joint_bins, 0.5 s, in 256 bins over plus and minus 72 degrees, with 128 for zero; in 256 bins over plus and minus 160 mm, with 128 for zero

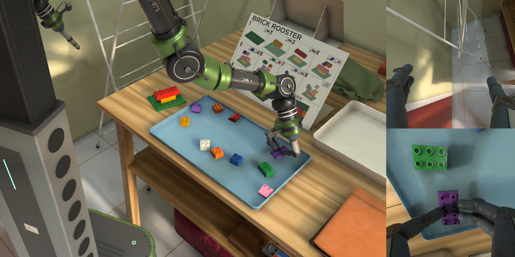R joints 51 16 55 -40 -64 -92, 329 -622 32, 3 4 -100, 55 83 5, 21, tips 0 -19 129, 12 19 131, -12 19 131. L joints 18 -12 110 29 -92 27, 487 280 194, 66 10 -74, -42 -78 -47, 126, tips 0 75 145, 12 -74 147, -12 -74 147. Torso joints 816. Base. Camera -657 -661 951, 71 25 -66, 36 -93 4

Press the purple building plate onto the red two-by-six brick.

110 101 160 122 124 170 12 128 129 127 128 128 128 128 127 128 128 128 128 128 128 128 255 128 128 128 128 128 128 128 128 128 128 128 128 128
